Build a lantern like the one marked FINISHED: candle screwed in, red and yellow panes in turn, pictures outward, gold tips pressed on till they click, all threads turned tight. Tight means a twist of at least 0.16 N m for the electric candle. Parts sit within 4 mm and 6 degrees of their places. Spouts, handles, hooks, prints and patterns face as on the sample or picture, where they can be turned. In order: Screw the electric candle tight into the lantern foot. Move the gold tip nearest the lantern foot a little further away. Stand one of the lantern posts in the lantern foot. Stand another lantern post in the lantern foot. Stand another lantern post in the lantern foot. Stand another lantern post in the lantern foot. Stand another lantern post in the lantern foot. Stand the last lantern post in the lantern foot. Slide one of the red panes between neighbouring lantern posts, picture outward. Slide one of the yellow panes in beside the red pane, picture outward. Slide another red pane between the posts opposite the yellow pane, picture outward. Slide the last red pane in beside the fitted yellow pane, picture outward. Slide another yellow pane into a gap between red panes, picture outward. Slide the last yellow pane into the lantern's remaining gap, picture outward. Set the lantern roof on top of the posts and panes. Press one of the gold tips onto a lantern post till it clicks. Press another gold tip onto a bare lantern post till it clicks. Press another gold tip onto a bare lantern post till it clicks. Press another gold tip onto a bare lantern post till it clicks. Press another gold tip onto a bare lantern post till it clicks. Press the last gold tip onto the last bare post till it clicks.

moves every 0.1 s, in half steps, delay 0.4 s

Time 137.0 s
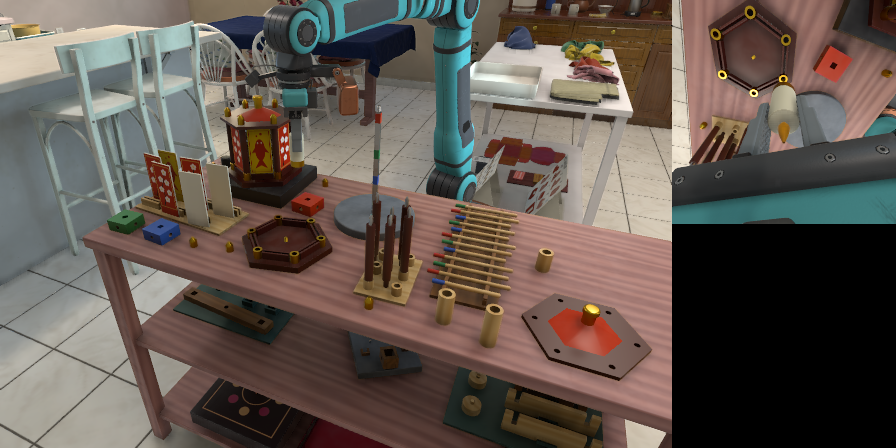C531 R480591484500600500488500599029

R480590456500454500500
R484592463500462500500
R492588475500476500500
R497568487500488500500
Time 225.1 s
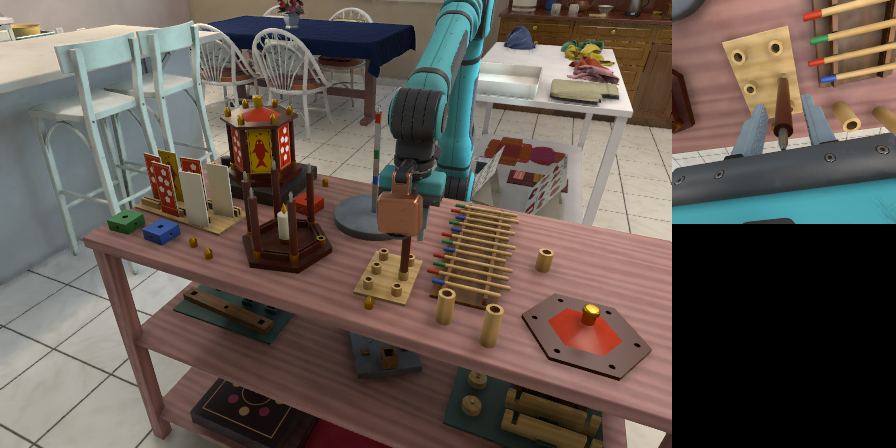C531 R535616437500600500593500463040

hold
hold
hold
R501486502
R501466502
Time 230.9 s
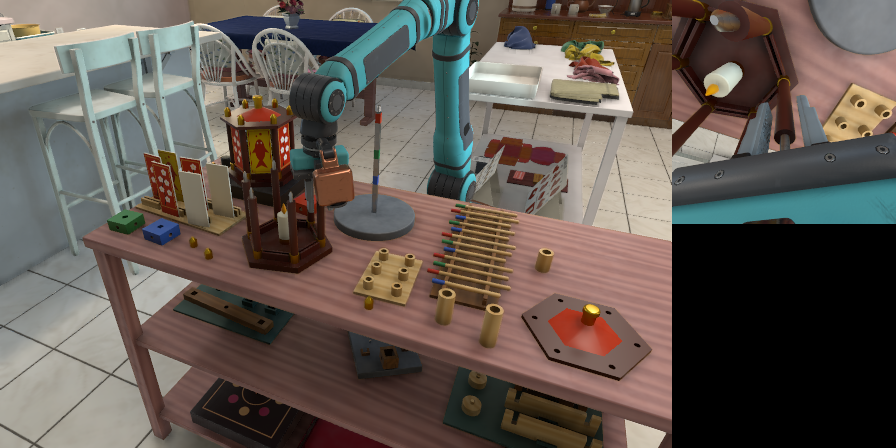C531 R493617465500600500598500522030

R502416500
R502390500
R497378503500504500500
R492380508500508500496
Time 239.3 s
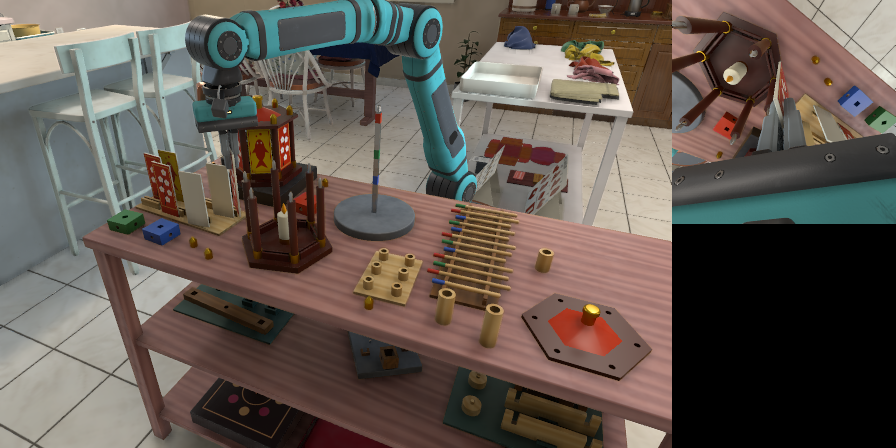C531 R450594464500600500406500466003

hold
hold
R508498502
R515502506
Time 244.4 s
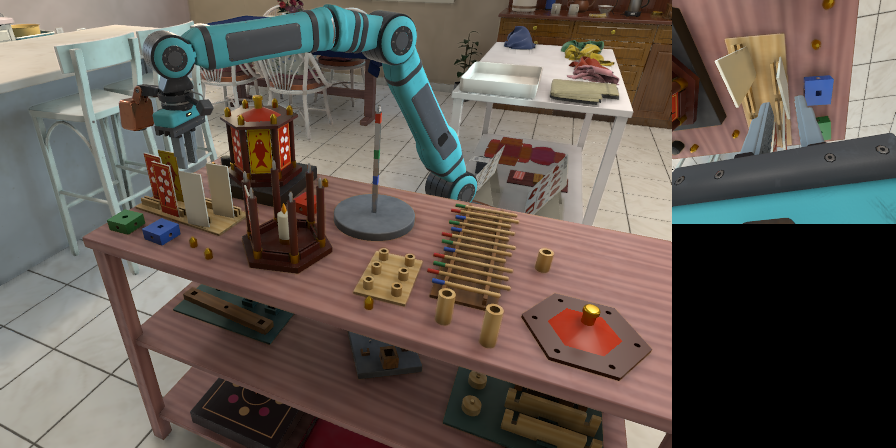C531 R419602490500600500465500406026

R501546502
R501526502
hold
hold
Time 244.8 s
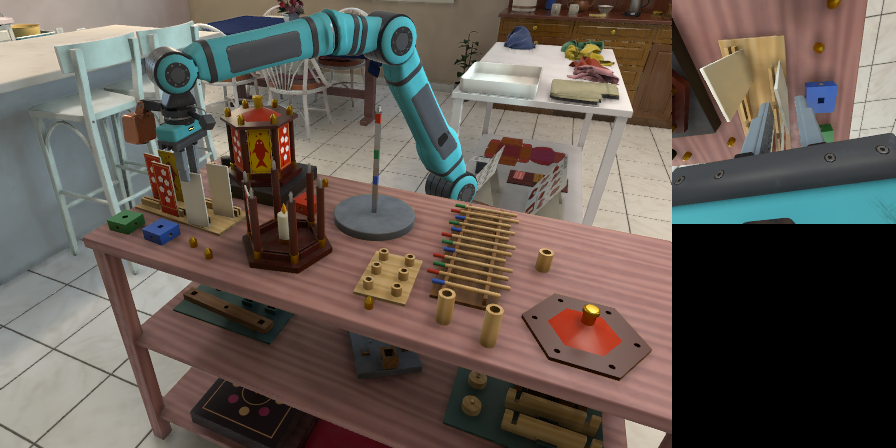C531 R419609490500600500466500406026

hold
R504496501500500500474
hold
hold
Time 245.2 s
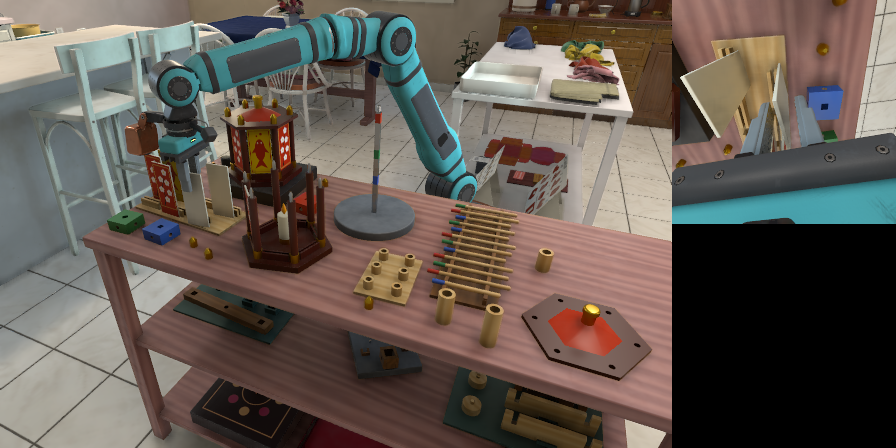C531 R419616490500600500466500406026

R502496500
R502486500
R502466500
R504440501500498500500
R508416500500494500500
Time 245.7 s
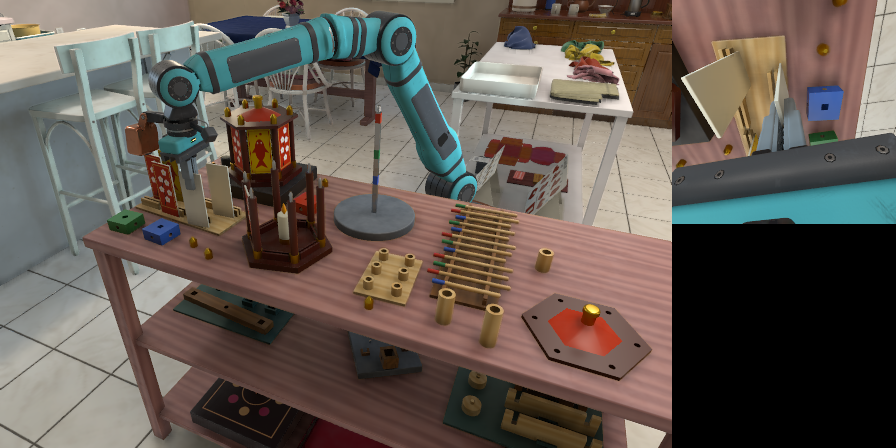C531 R419616490500600500466500406003

R521410499500484500500
R534420496500472500500
R545442494500462500500
R551466492500456500500
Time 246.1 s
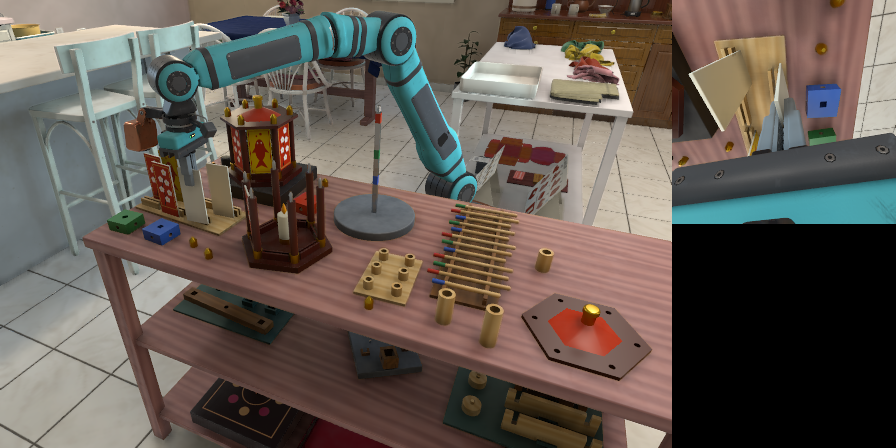C531 R419612490500600500466500406003

R553484492500452500500
R555492493500452500500
R555494495500452500500
R555498493500452500500
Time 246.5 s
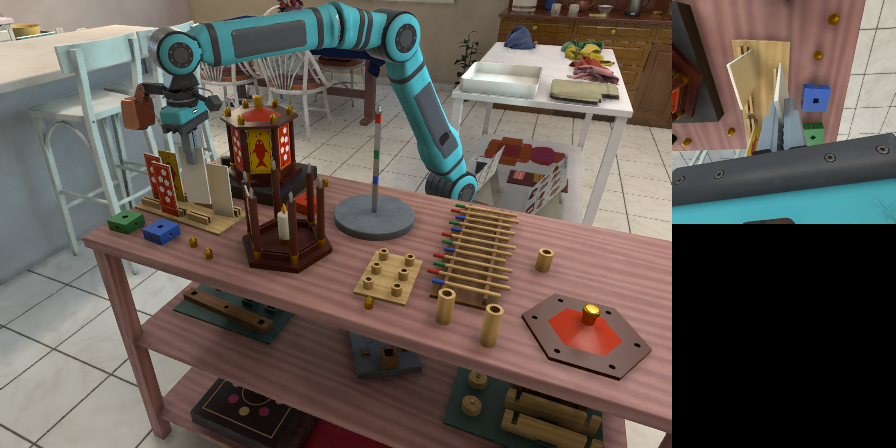C531 R423599489500600500478500402003

R555496493500452500500
R555498493500452500500
R555498493500454500500
R555498493498454500500
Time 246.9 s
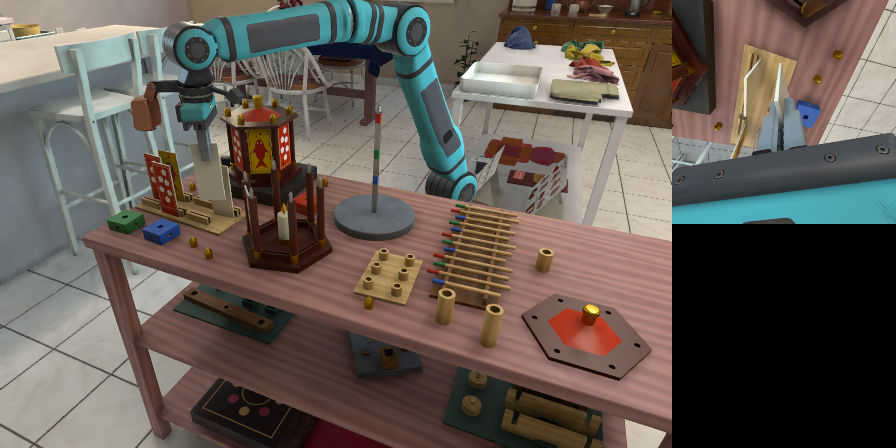C531 R431598488500600500502500400003

R555498493498452500500
R555496495498452500500
R555500495500452500500
R555506493500452500500
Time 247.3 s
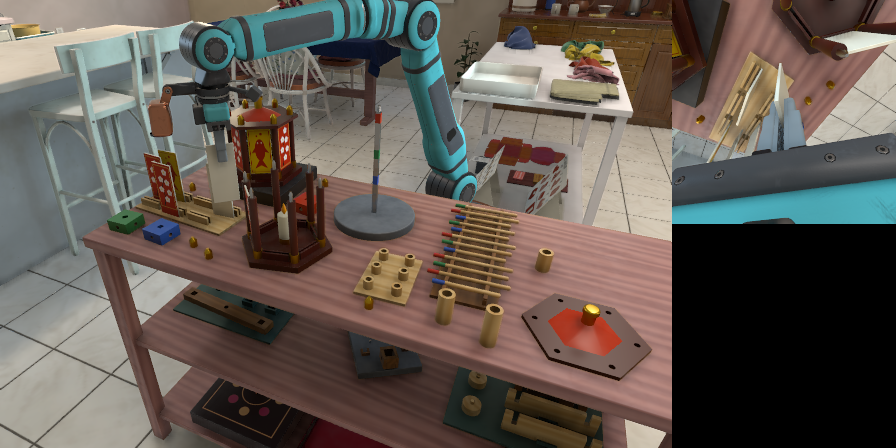C531 R440598487500600500533500405003

R549518493500458500500
R540534495500468500500
R525536498500480500500
R515526499
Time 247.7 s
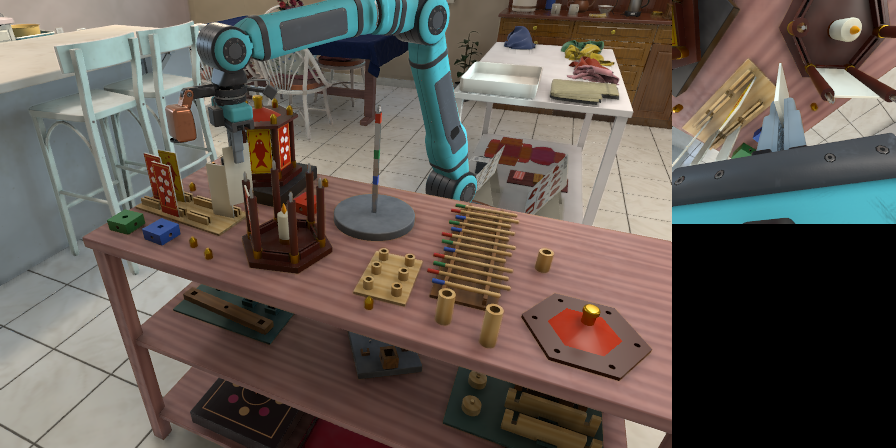C531 R449598486500600500557500418003

hold
hold
hold
hold
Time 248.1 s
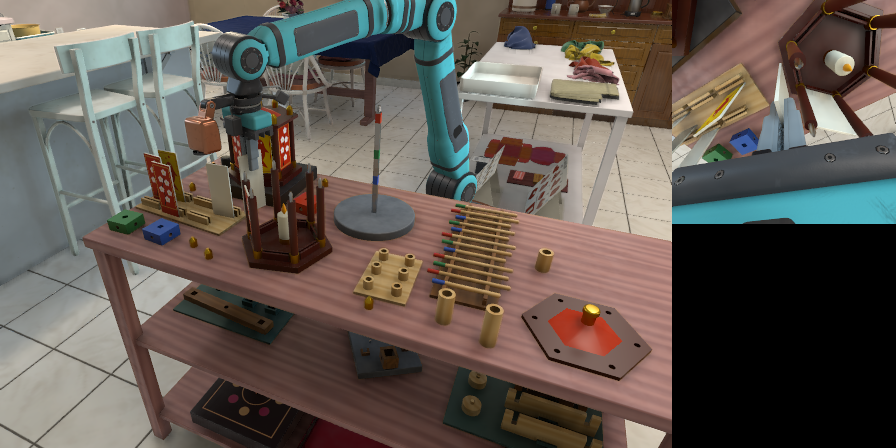C531 R456603485500600500573500431003

R510500494
R517502490500498500500
R524506485
R524508485
R519512488
R514518491
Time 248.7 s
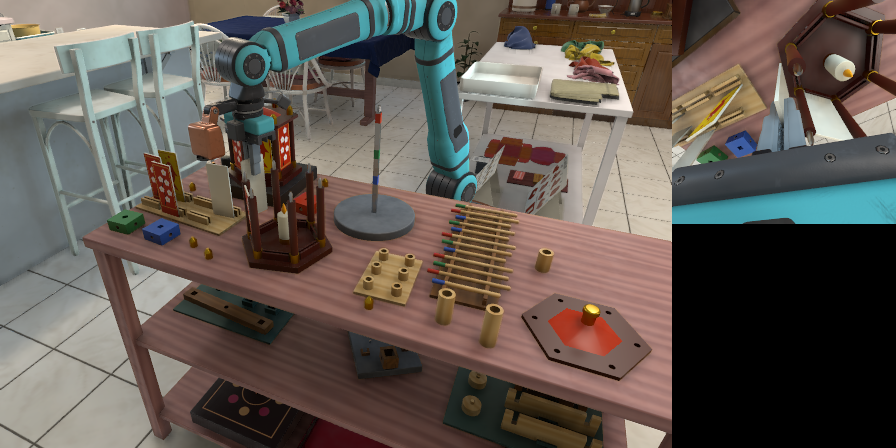C531 R456605484500600500574500432003

R509522496
R507524498
hold
R502506500
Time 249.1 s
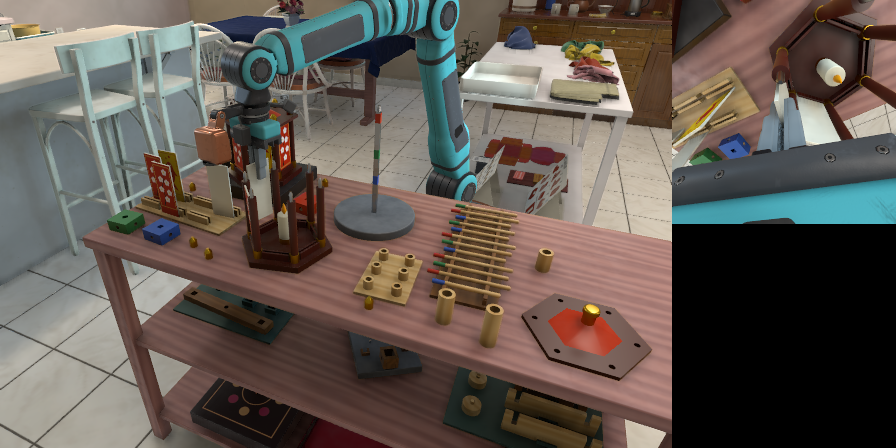C531 R460606482500600500574500433003

hold
hold
R502506500
R502514500
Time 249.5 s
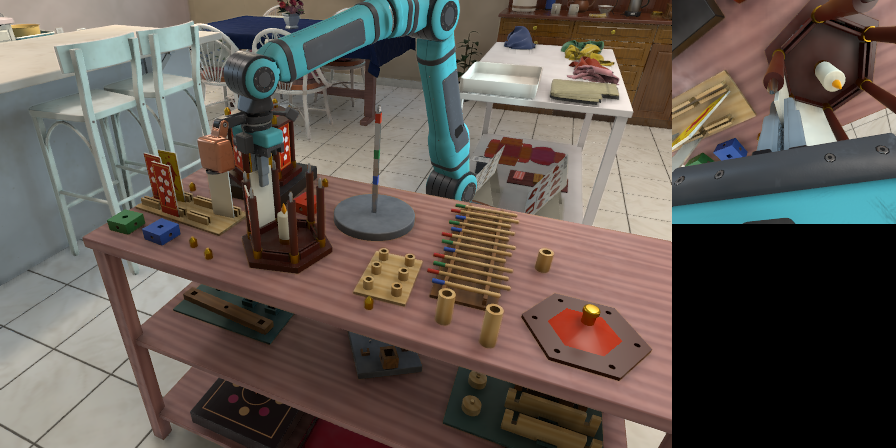C531 R461610481500600500574500433003

R502520500
R504518501500500500512
R503510503
hold
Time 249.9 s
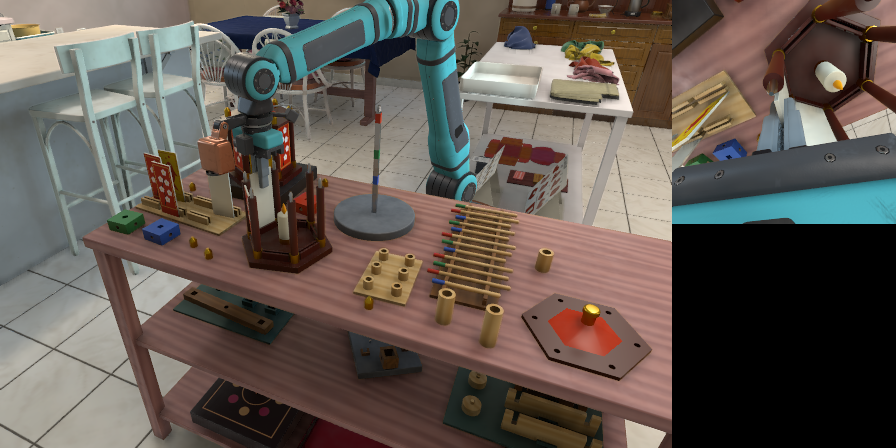C531 R461611481500600500574500433003

R502498500
R502494500
R502478500
R502454500
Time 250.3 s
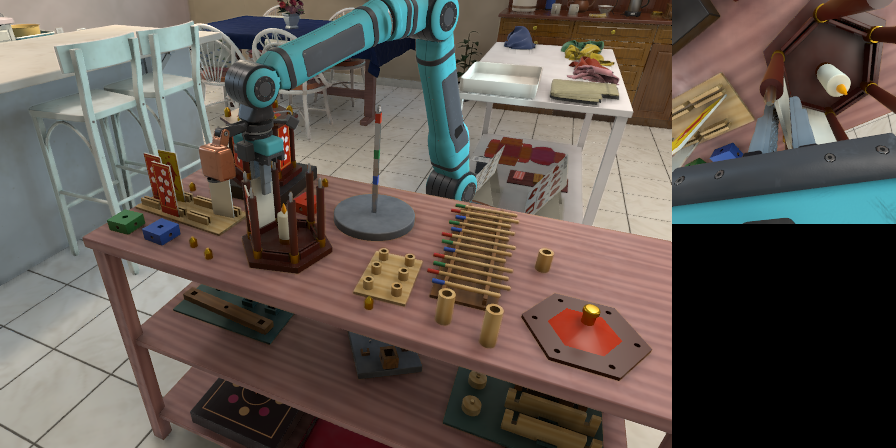C531 R461614481500600500574500433015

R502424500
R500402502500502502511
R486398507500510502500
R470408513500520500500
R452434521500532500500
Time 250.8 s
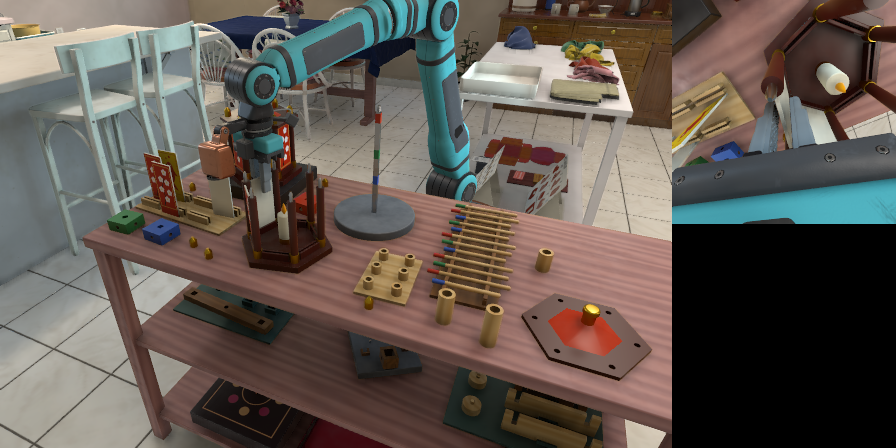C531 R461612481500600500574500433015

R436460526500540500500
R429480528500546500500
R427492528500546500500
R427500530500548500500
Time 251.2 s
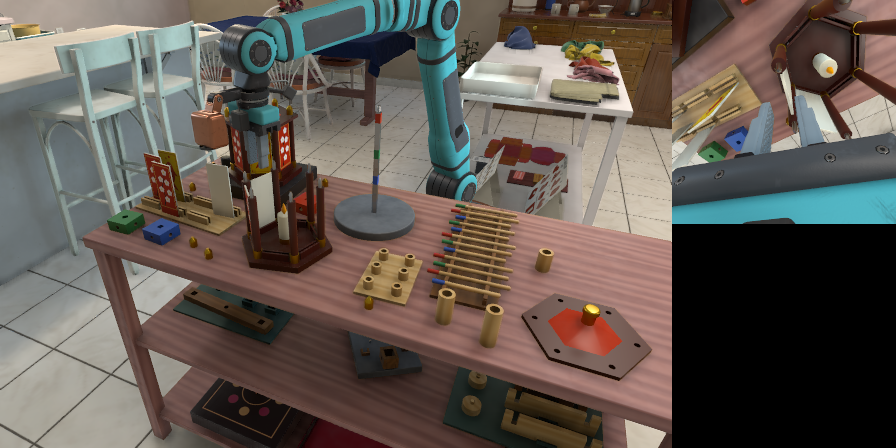C531 R460598482499600500573500431026

R427504530500546500500
R427504530500548500500
R425506527502546500500
R425504529501546502500
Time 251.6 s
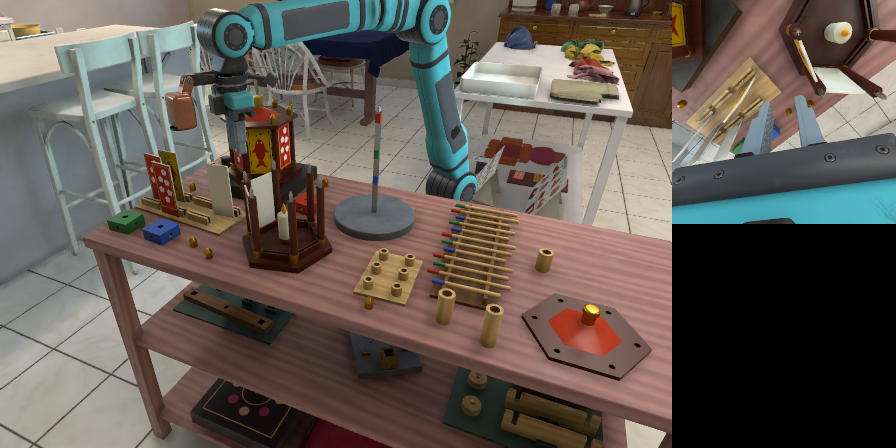C531 R447592486500600500552500415026

R425504529501546502500
R427504530500548502500
R427504530500548500500
R427504528500546500500
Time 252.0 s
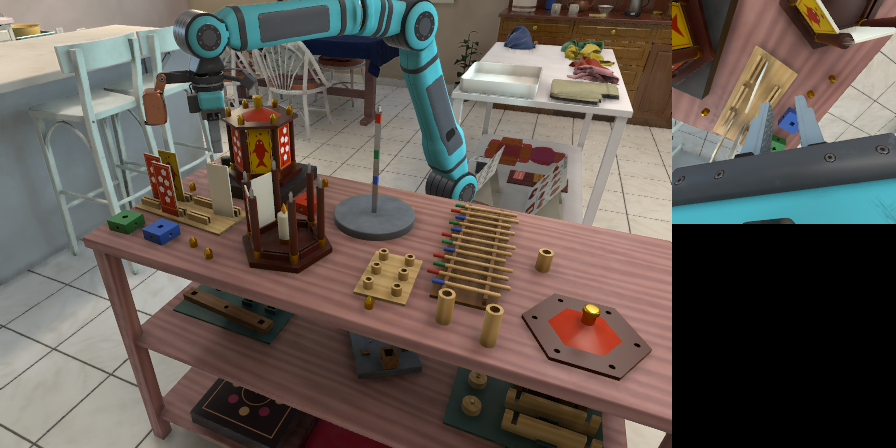C531 R435593490501600500528499404026

R425506529500546500500
R427504530500546500500
R427506530500546500500
R427510530500546500500
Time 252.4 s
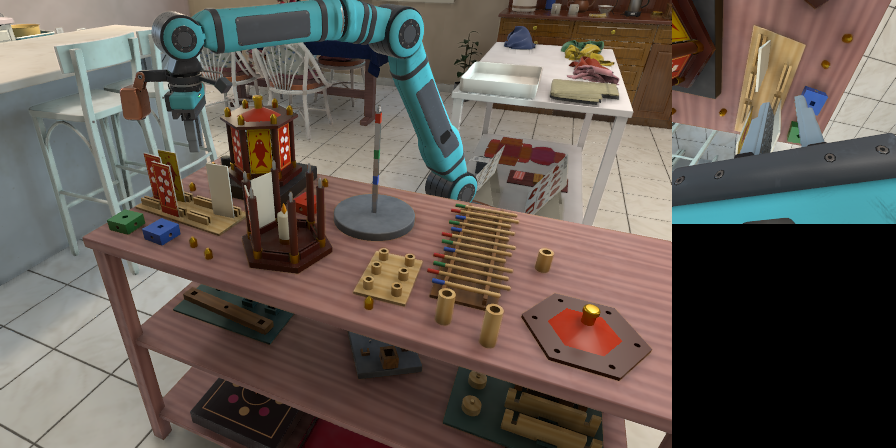C531 R422594495500600500501500400026

R430518526500544502500
R443532523501536502500
R461540517502526500500
R481532510500514500500
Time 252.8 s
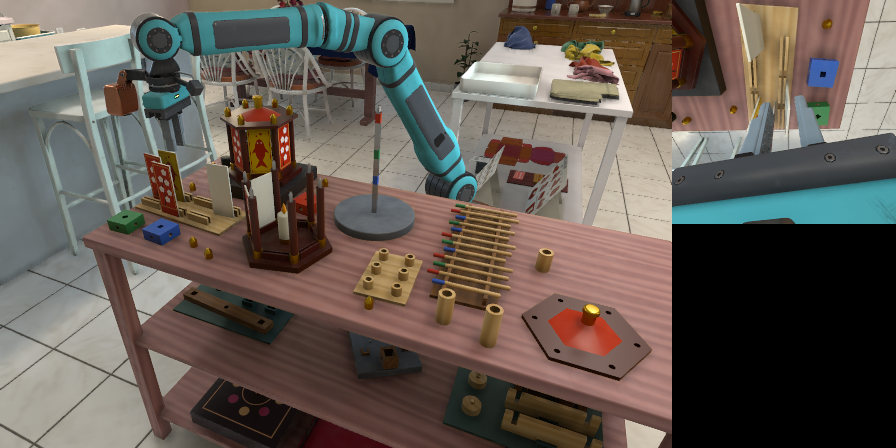C531 R410595500500600500474500403026

R493516504
R500502502500502502500
hold
hold
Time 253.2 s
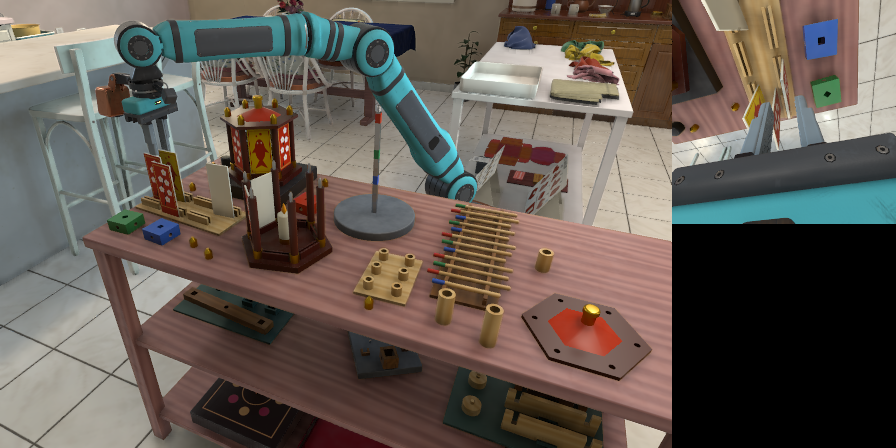C531 R399600503500600500454500411026

hold
R504512501
R504530501
R504550501
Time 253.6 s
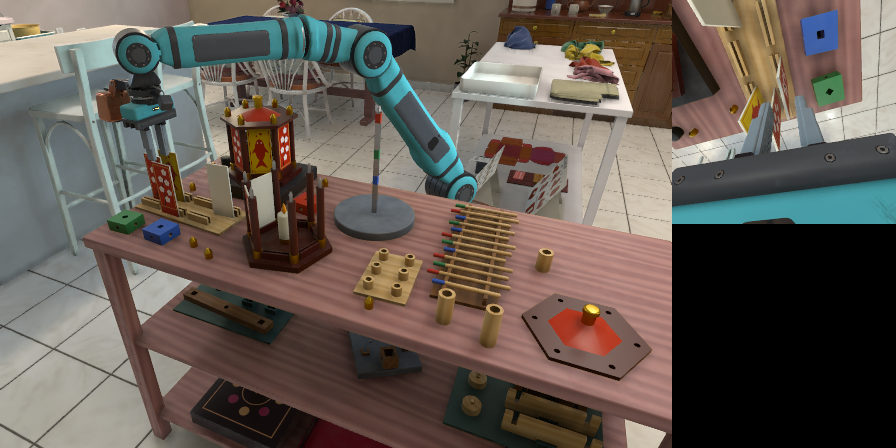C531 R398603504500600500451500413026

R502560500
R502556500
R502544500
R501526502
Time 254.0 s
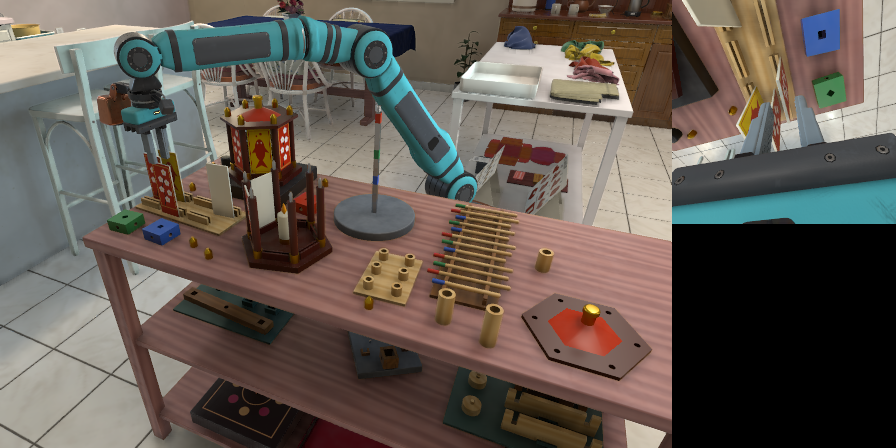C531 R398606504500600500451500413026

hold
hold
hold
R504496501500502500474
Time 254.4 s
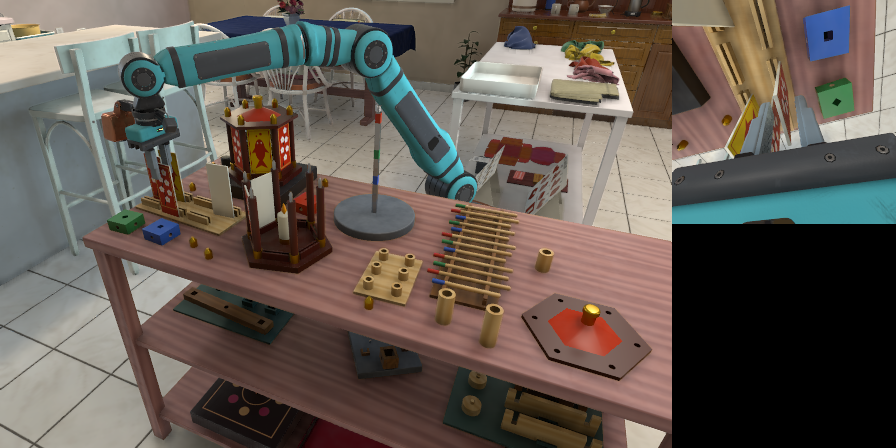C531 R398615503500600500451500413026

hold
hold
hold
R502486500
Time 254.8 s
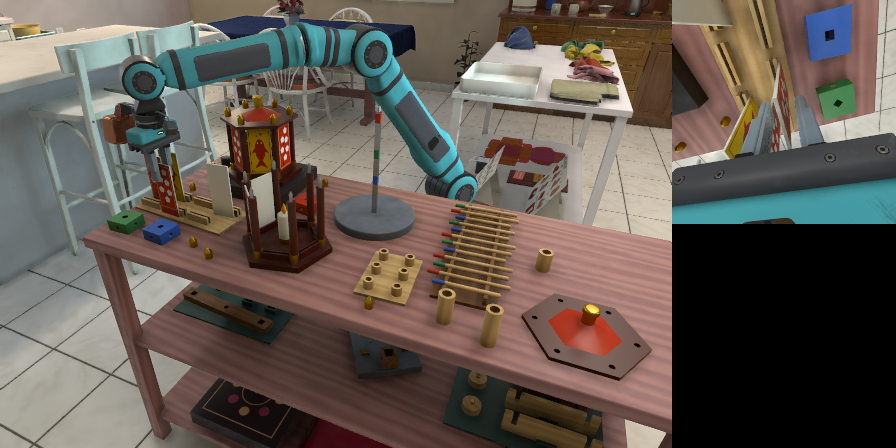C531 R398616504500600500451500413026

R502466500
R507436498500498500500
R514408495500494500500
R532390485500486500500
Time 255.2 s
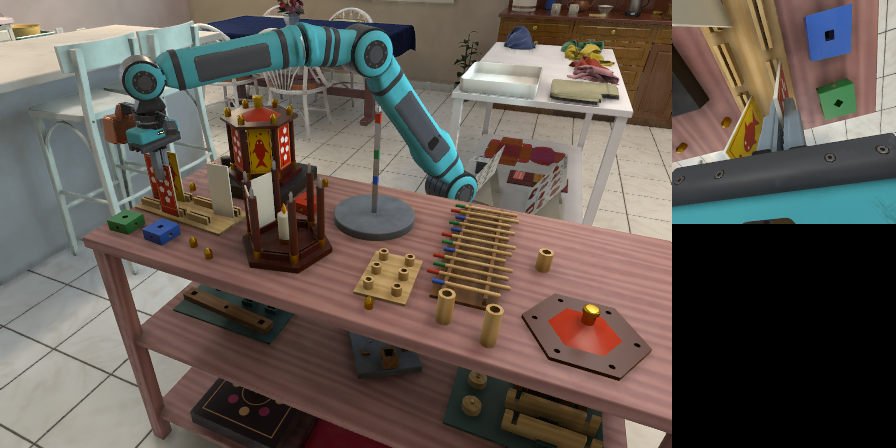C531 R398616504500600500450500413003

R556388472500476500500
R580396458500468500500
R597408449500462500500
R604418445500458500500
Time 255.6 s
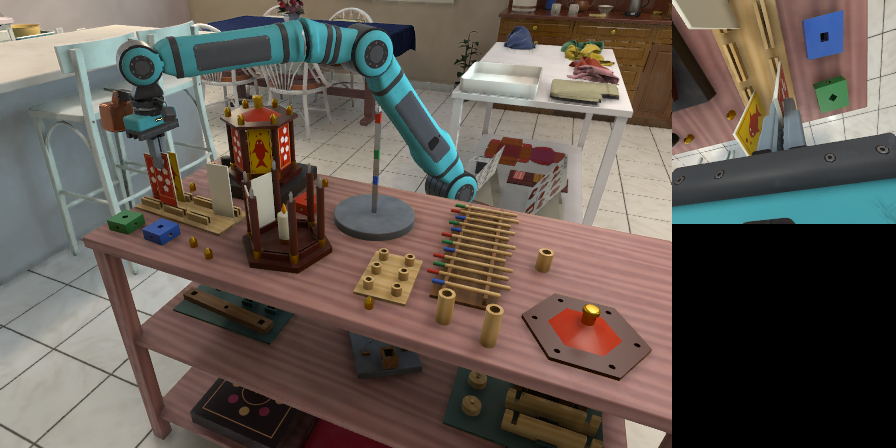C531 R399606503500600500452500412003

R609424442500456500500
R611428443500454500500
R613430441498454500500
R613432441498454500500
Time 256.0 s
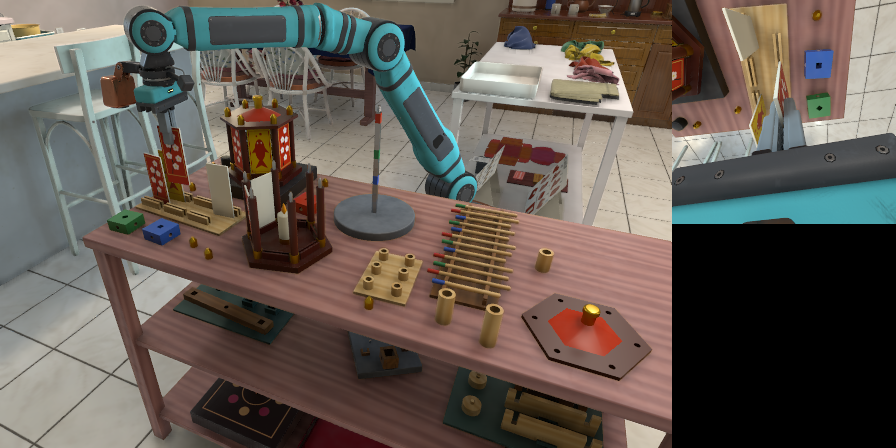C531 R411590496500600500469500405003

R615436442498454500500
R616446440500454500500
R618460438500452498500
R618472438500452498500
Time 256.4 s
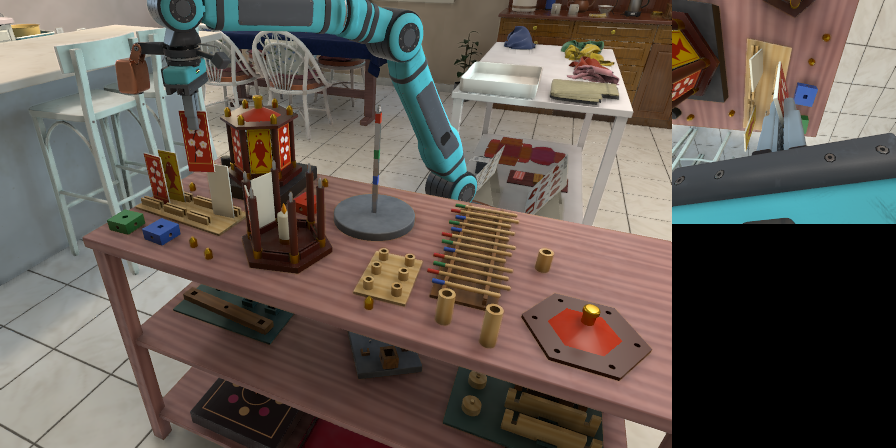C531 R429578487499600500494500400003

R618480438500452498500
R618482438498452500500
R618482438498452500500
R618482438498452500500
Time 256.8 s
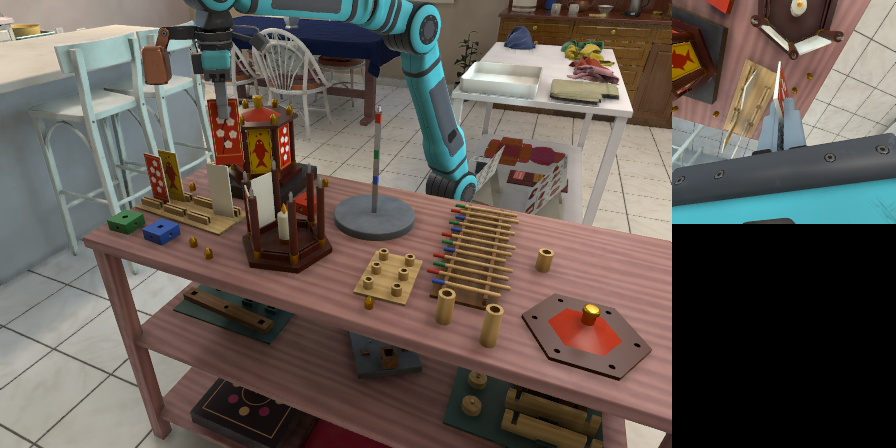C531 R448570477500600500521500402003

R618482438500452500500
R613488441500454500500
R605498447500458500500
R585520457498466500500
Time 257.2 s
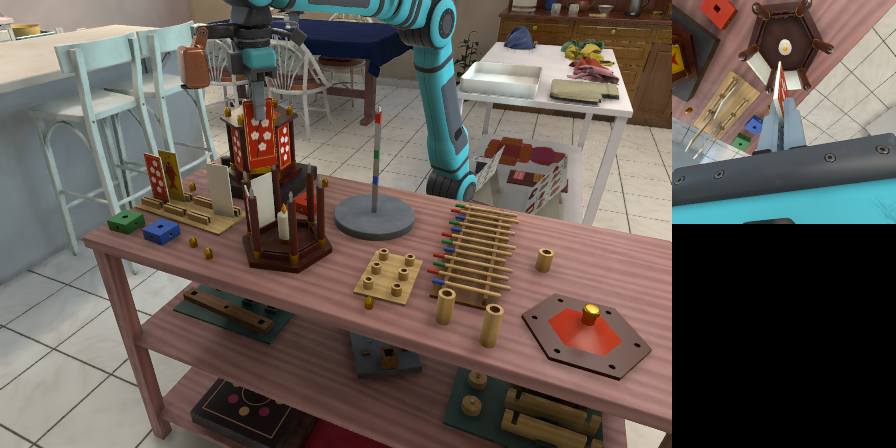C531 R467568466500600500547500412003

R559546471499476498500
R533578483
R515606496500494500500
R506624499
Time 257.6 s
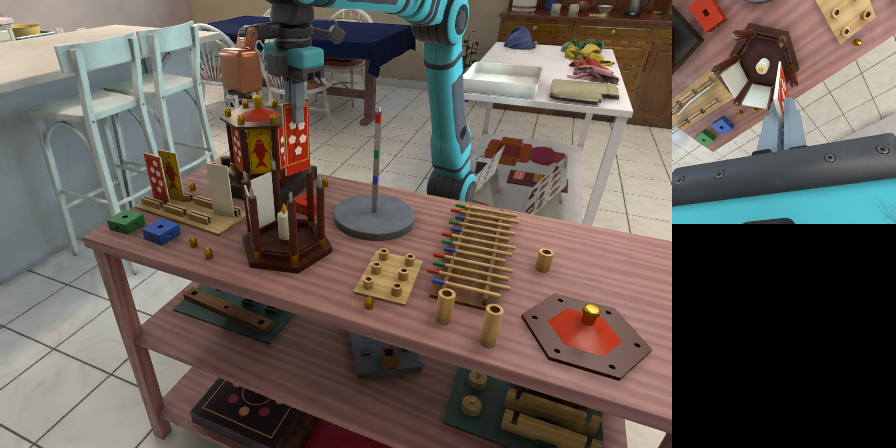C531 R485567457499600500568501427003

R504632501
R502624500
R502608500
R501578502
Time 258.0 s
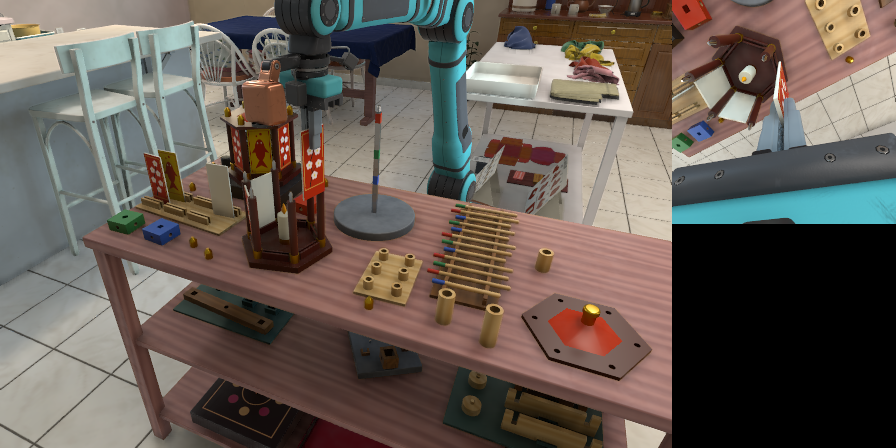C531 R490580454500600500574500433003

R501542502
hold
hold
R502498500
